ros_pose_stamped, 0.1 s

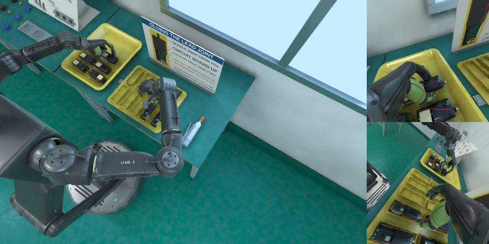R 451 -185 887, -4 2 -100, 9 100 1, 63, tips 15 8 124, 24 86 125, 6 85 125, -10 41 64, -22 39 58. L 550 155 846, 1 -42 -91, -100 -3 0, 36, tips 15 -22 124, 23 -73 125, 6 -73 125, -10 -40 61, -21 -40 55. Base. Camera 145 -580 1797, 30 20 -93, 55 -84 0
right_pose: {position: {x: 0.4513, y: -0.1848, z: 0.8869}, orientation: {x: -0.046, y: -0.999, z: -0.008, w: 0.018}}
right_gripper: {position: 0.0627}
right_thumb: {thumb_x: 0.0147, thumb_y: 0.0078, thumb_z: 0.1242}
right_index: {index_x: 0.0236, index_y: 0.0857, index_z: 0.1251}
right_middle: {middle_x: 0.0063, middle_y: 0.0852, middle_z: 0.1247}
right_ring: {ring_x: -0.0097, ring_y: 0.0414, ring_z: 0.0638}
right_little: {little_x: -0.0216, little_y: 0.0394, little_z: 0.0581}
left_pose: {position: {x: 0.5499, y: 0.1554, z: 0.8458}, orientation: {x: 0.702, y: -0.678, z: 0.156, w: 0.151}}
left_gripper: {position: 0.0365}
left_thumb: {thumb_x: 0.0151, thumb_y: -0.0216, thumb_z: 0.1243}
left_index: {index_x: 0.0233, index_y: -0.0732, index_z: 0.1254}
left_middle: {middle_x: 0.0061, middle_y: -0.0730, middle_z: 0.1252}
left_ring: {ring_x: -0.0096, ring_y: -0.0401, ring_z: 0.0607}
left_little: {little_x: -0.0211, little_y: -0.0401, little_z: 0.0549}
base: {forward: 0.0000, left: 0.0000, turn_left: 0.000}

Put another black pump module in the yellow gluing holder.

right_pose: {position: {x: 0.4700, y: -0.1545, z: 0.9116}, orientation: {x: -0.135, y: -0.988, z: 0.006, w: 0.070}}
right_gripper: {position: 0.0628}
right_thumb: {thumb_x: 0.0148, thumb_y: 0.0076, thumb_z: 0.1242}
right_index: {index_x: 0.0236, index_y: 0.0861, index_z: 0.1251}
right_middle: {middle_x: 0.0062, middle_y: 0.0850, middle_z: 0.1245}
right_ring: {ring_x: -0.0097, ring_y: 0.0409, ring_z: 0.0644}
right_little: {little_x: -0.0213, little_y: 0.0393, little_z: 0.0586}
left_pose: {position: {x: 0.5496, y: 0.1524, z: 0.8687}, orientation: {x: 0.696, y: -0.689, z: 0.167, w: 0.117}}
left_gripper: {position: 0.0218}
left_thumb: {thumb_x: 0.0170, thumb_y: -0.0423, thumb_z: 0.1193}
left_index: {index_x: 0.0224, index_y: -0.0623, index_z: 0.1234}
left_middle: {middle_x: 0.0057, middle_y: -0.0622, middle_z: 0.1221}
left_ring: {ring_x: -0.0097, ring_y: -0.0402, ring_z: 0.0586}
left_little: {little_x: -0.0209, little_y: -0.0403, little_z: 0.0533}
